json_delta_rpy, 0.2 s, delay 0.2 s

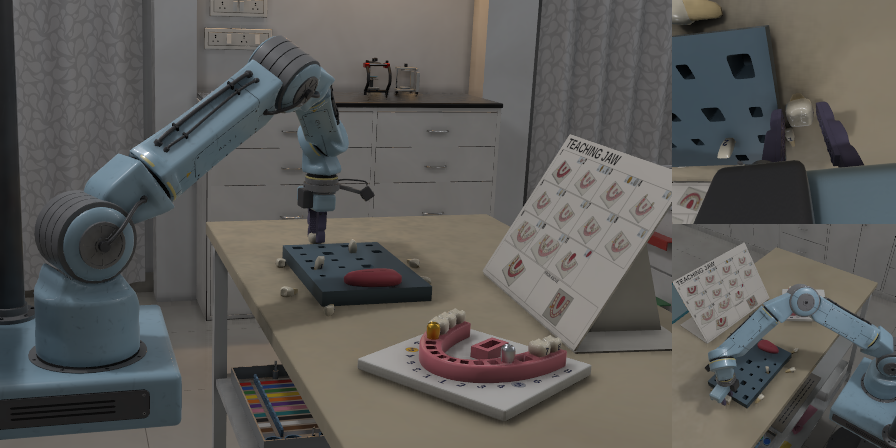R 508 405 41, -1 -1 -100, -13 99 0, 33. Base. Camera 41 -1372 494, 26 94 -23, 96 -26 3

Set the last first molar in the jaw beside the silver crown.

{"arm": {"position": {"x": -0.6, "y": 0.5, "z": 0.1}, "grip": 0.33}}
